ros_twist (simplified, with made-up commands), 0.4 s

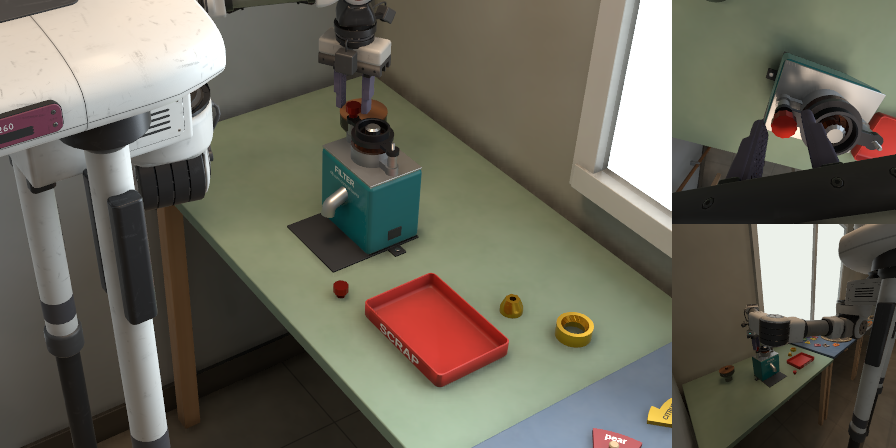R 688 215 226, 1 0 -100, 52 -85 1, 36. Base. Camera -245 -1120 1212, 44 66 -61, 83 -55 2

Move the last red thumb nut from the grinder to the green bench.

twist: {linear: {x: 0.000, y: -0.002, z: 0.000}, angular: {x: 0.02, y: 0.00, z: -1.18}}
gripper: {position: 0.000}
cmd_vel: {linear: {x: 0.000, y: 0.000}, angular: {z: 0.000}}
